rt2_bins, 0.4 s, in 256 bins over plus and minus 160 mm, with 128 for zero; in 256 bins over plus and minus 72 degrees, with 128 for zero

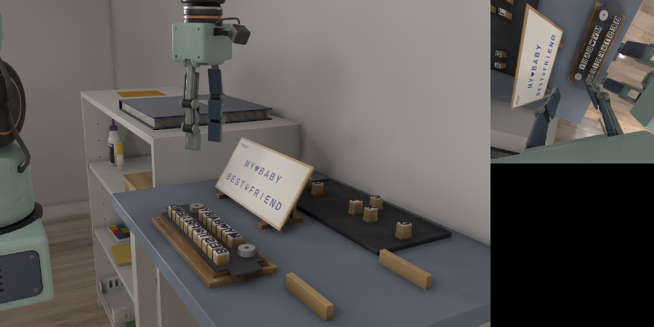R 380 100 157, 0 0 -100, -81 -58 0, 60. Base. Camera 59 -674 333, 44 86 -26, 89 -46 0

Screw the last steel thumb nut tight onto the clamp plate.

1 128 128 128 128 128 128 144 128 128 128
